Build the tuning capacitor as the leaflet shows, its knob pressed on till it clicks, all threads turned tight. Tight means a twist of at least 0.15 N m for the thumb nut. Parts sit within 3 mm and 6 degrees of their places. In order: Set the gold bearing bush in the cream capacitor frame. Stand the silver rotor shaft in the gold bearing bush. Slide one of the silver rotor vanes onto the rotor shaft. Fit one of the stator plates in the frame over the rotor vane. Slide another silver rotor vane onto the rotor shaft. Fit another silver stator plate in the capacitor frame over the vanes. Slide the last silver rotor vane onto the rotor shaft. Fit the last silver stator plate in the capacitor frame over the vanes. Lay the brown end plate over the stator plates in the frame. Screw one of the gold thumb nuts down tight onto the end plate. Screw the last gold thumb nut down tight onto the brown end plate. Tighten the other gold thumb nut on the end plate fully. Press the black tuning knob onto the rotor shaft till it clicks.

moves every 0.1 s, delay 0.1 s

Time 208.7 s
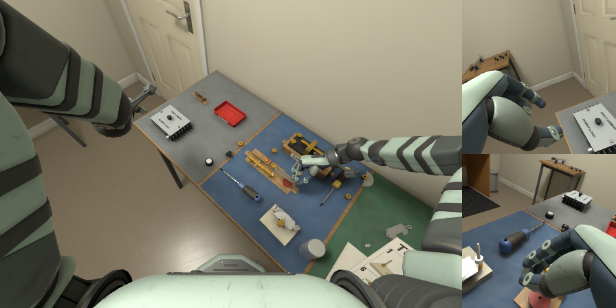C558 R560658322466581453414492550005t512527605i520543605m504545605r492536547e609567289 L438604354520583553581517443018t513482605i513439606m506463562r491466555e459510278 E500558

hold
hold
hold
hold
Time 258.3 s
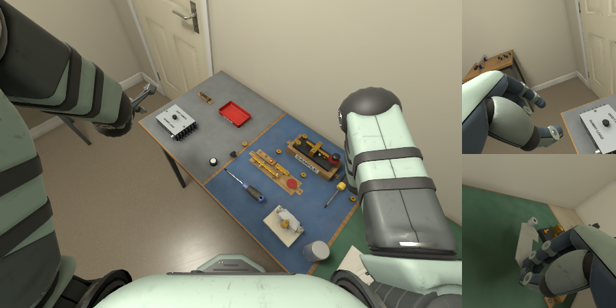C558 R625664296522597499591479464005t512527605i520544606m505545605r491536547e557562310 L438603355519583553581517443018t513482605i513439606m506463562r491466555e458510279 E500558

R457485533500518494500
R452490528500518496500
R448495521500518498500
R446499512500518500500
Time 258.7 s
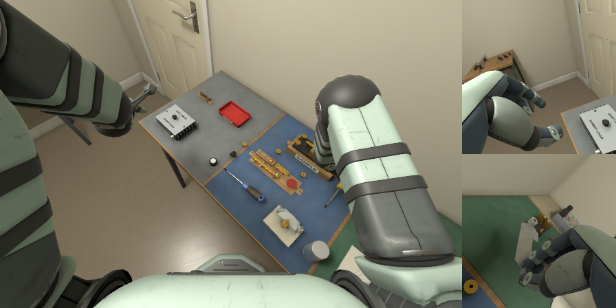C558 R606659309529596494577473442005t512527605i520544606m505545605r491536547e546558309 L437603355519583553581518443018t513482605i513439606m506463562r491466555e458510279 E500558

R444502504500517501500
R444503497501516502500
R445500492501516503500e492494497
R446495488502516505500e495488497
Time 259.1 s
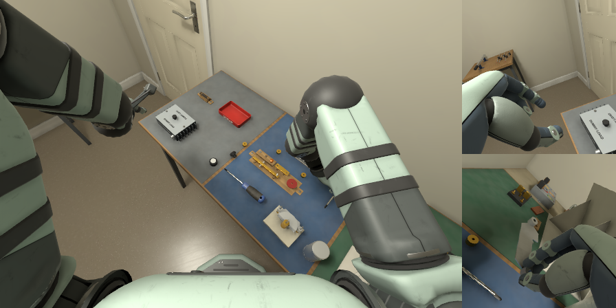C558 R586660311526596489563474427005t512527605i520544606m505545605r491536547e542558308 L438603354519583553581517443018t513482605i513439606m506463562r491466555e458510278 E500558

R447490487503515506500e503480496
R448486486504514507500
R449485485505514508500
R453491485506513508500
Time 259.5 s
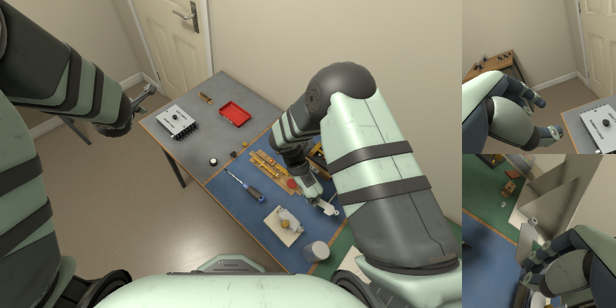C558 R561656305515598489546483413005t512527605i520544606m505545605r491536547e545548306 L438603354519583553581517443018t513482605i513439606m506463562r491466555e458510279 E500558

R458500487506511508500
R474513492505507506500
R489521496503504504500
R498516498
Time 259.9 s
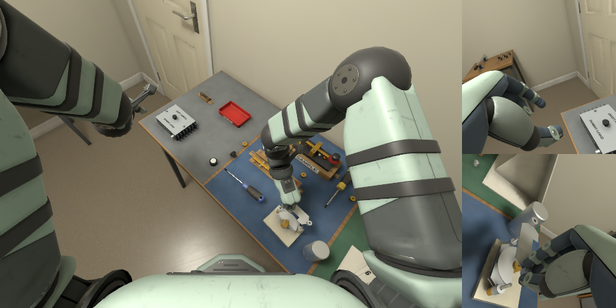C558 R546658302505600495535494406005t512527605i520544606m505545605r491536547e550549307 L438603355519583553581517443018t513482605i513439606m506463562r491466555e458510279 E500558

hold
hold
hold
hold
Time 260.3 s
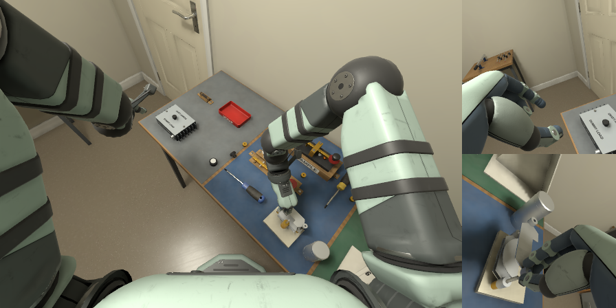C558 R546660301503600495534495406005t512527605i520544606m505545605r491536547e550550307 L437603354519583553581517443018t513482605i513439606m506463562r491466555e458510278 E500558

R500501500499500501500
R499503500
R499505499499501501500
R499506499
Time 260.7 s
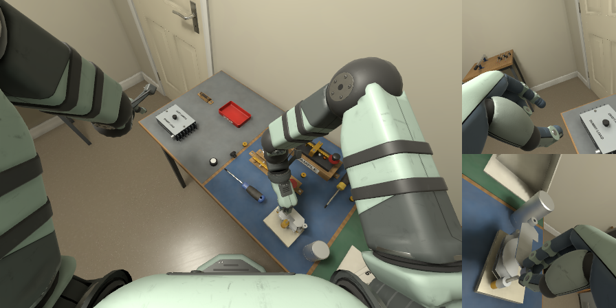C558 R545661301503600494534494406005t512527605i520544606m505545605r491536547e550551308 L438603355519583553581517443018t513482605i513439606m506463562r491466555e458510279 E500558

R500505499
R500504499
R501503498
R501502498
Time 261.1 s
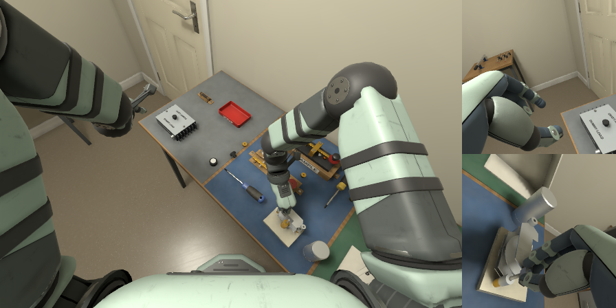C558 R545663301502600494533494406005t512527605i520544606m505545605r491536547e550553308 L438603355519583553581517443018t513482605i513439606m506463562r491466555e458510279 E500558

R501501499
R501501500
R499501500
hold
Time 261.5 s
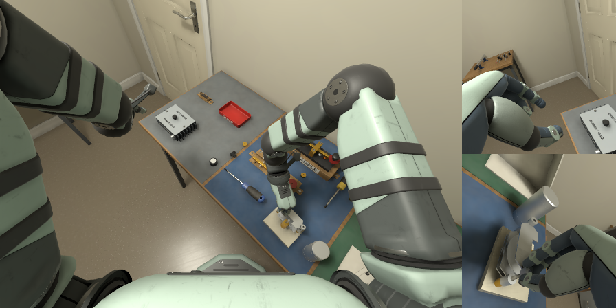C558 R545664302502600494533494406005t512527605i520544606m505545605r491536547e550554308 L438603355519583553581517443018t513482605i513439606m506463562r491466555e458510279 E500558

R499500498
R500501497
R500502498
R501502499
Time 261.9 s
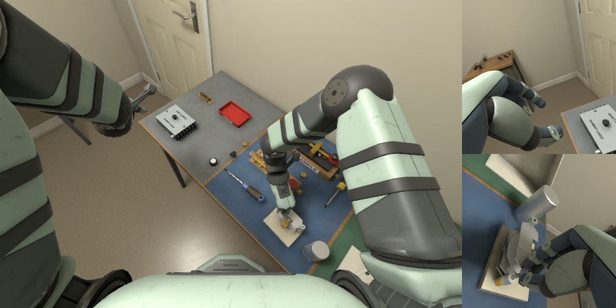C558 R545665301502600494533494406005t512526605i520544606m505545605r491536547e550554309 L438603355519583553581517443018t513482605i513439606m506463562r491466555e458510279 E500558

hold
hold
R500500499
hold
Rt502513496i498492496m499494496
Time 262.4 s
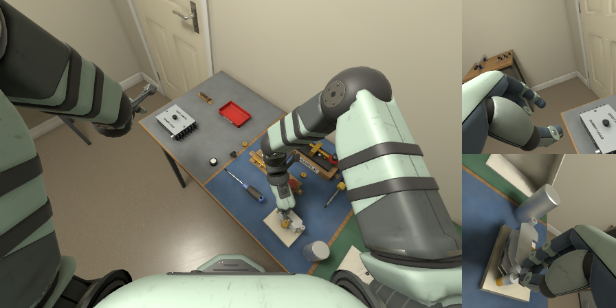C558 R545665301502600494533494406005t512526605i520544606m505545605r491536547e550555309 L438603354519583553581517443018t513482605i513439606m506463562r491466555e458510279 E500558

R500501499500499500500
R500502500
R500504500500501500500
R500506499500503500500
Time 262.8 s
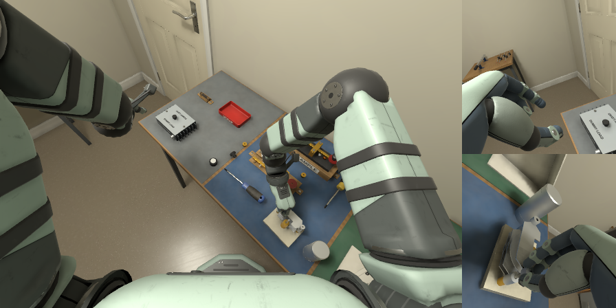C558 R545667302502600494533494406005t513526605i519544605m504544604r491536547e550556309 L438603355519583553581517443018t513482605i513439606m506463562r491466555e458510279 E500558

R500507499500501500500
R500507499500498500500
R500506499499498499500
R500504499499500498500
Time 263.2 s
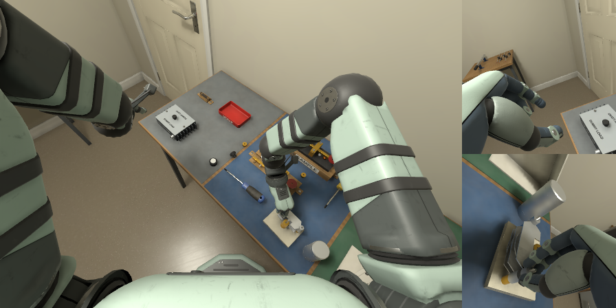C558 R545670302503600493534493406005t512526605i519544605m504544604r491536547e549559309 L437603355519583553581517443018t513482605i513439606m506463562r491466555e458510279 E500558

R499502499499501499500
hold
hold
R500499499500500500500t501510497i499494498m500496498
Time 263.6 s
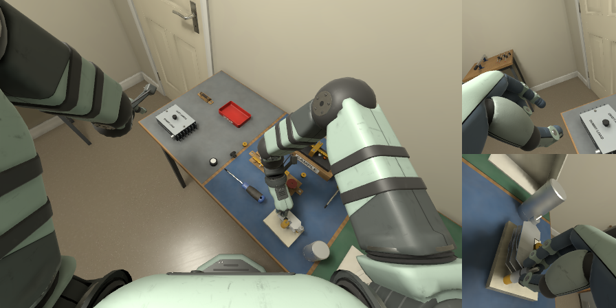C558 R545670301503600492533491406005t512526605i519544605m504544604r491536547e548560309 L437603355519583553581517443018t513482605i513439606m506463562r491466555e458510279 E500558

Rt500503499i500498499m500499499
Rt500499500i500501500m500501500
hold
Rt500499500i499501500m500501500
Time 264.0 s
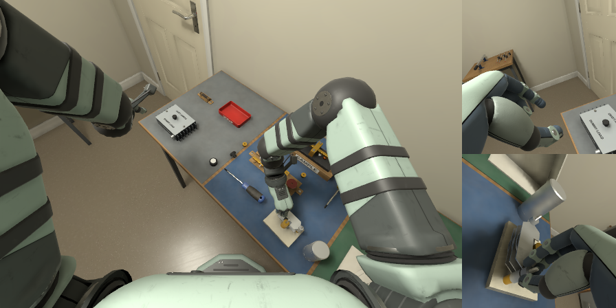C558 R545670301504600492533491406008t512525605i520545606m504546605r491536547e548560309 L438603355519583553581517443018t513482605i513439606m506463562r491466555e458510279 E500558

Rm500501500
Rt500497500i500503500m500503500
Rt500495499i500509499m500509500r500499502
Rt500495499i500513499m500510500r500499504
